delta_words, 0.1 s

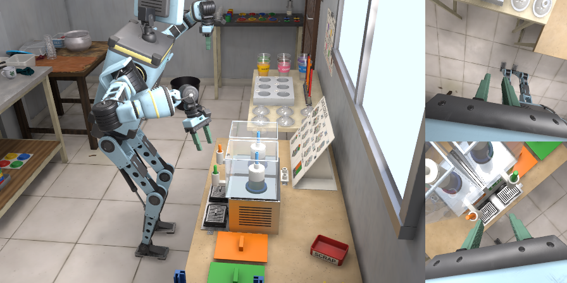R -58 825 1423, 26 95 -19, -59 0 -80, 56. L -44 691 2255, 0 100 0, -13 0 -99, 25. Base. Camera 1109, -2 50 87, 100 3 0

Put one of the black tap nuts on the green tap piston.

R left 1 down 26 away 45 tipnear 1 cw 4 tipright 1 L right 0 B500500500
